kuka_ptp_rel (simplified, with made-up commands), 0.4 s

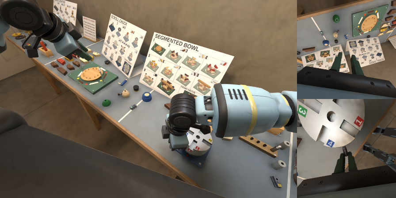R joints 102 12 -106 108 84 -75 -17, 349 7 68, 0 1 -100, -91 -40 0, 11. L joints 146 78 -116 122 81 -72 1, 465 380 314, 58 -1 -82, 58 71 40, 28. Torso joints 493. Base. Head 19 48. Camera 120 25 556, 64 21 -74, 32 -95 0

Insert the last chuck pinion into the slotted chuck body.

R: PTP_REL {A1 0.11, A2 1.07, A3 0.04, A4 -0.13, A5 0.17, A6 0.00, A7 -0.74}
R: GRIP(0.4)
